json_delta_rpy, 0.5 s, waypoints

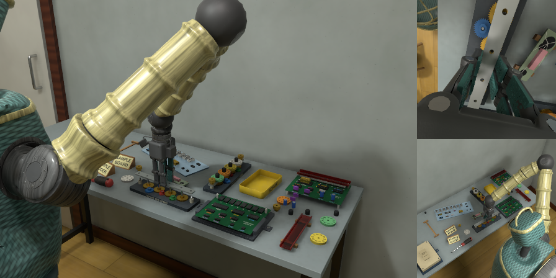R 525 -209 71, 0 1 -100, 99 -12 0, 23. Base. Camera -483 -908 715, 82 43 -38, 46 -89 0

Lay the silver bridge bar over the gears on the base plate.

{"arm": {"position": {"x": 1.3, "y": -1.9, "z": -5.2}, "grip": 0.13}, "base": {"forward": 0.2, "left": 0.0, "turn_left": 0.0}}
